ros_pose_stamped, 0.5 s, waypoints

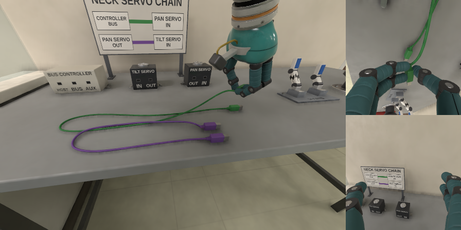R 518 -131 472, 83 56 -7, 56 -83 2, 126, tips 0 -75 146, 12 74 147, -12 74 147. L 513 -79 76, 36 -25 -90, 77 62 14, 5, tips 0 23 147, 12 2 137, -12 0 139. Base. Head 14 33. Camera 194 21 188, 81 20 -55, 24 -97 0
right_pose: {position: {x: 0.5182, y: -0.1308, z: 0.4721}, orientation: {x: -0.697, y: -0.220, z: -0.654, w: 0.195}}
right_gripper: {position: 0.1261}
right_thumb: {thumb_x: 0.0000, thumb_y: -0.0749, thumb_z: 0.1456}
right_index: {index_x: 0.0115, index_y: 0.0736, index_z: 0.1467}
right_middle: {middle_x: -0.0115, middle_y: 0.0736, middle_z: 0.1467}
left_pose: {position: {x: 0.5128, y: -0.0789, z: 0.0758}, orientation: {x: 0.436, y: 0.872, z: -0.031, w: 0.222}}
left_gripper: {position: 0.0050}
left_thumb: {thumb_x: 0.0000, thumb_y: 0.0235, thumb_z: 0.1466}
left_index: {index_x: 0.0115, index_y: 0.0023, index_z: 0.1372}
left_middle: {middle_x: -0.0115, middle_y: 0.0004, middle_z: 0.1389}
base: {forward: 0.0000, left: 0.0000, turn_left: 0.000}
head: {pan: 0.242, tilt: 0.580}

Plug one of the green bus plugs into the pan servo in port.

left_pose: {position: {x: 0.5633, y: -0.0568, z: 0.0791}, orientation: {x: 0.223, y: 0.917, z: -0.228, w: 0.241}}
left_gripper: {position: 0.0000}
left_thumb: {thumb_x: 0.0000, thumb_y: 0.0028, thumb_z: 0.1393}
left_index: {index_x: 0.0115, index_y: 0.0163, index_z: 0.1269}
left_middle: {middle_x: -0.0115, middle_y: 0.0148, middle_z: 0.1294}
base: {forward: -0.0001, left: -0.0002, turn_left: 0.000}
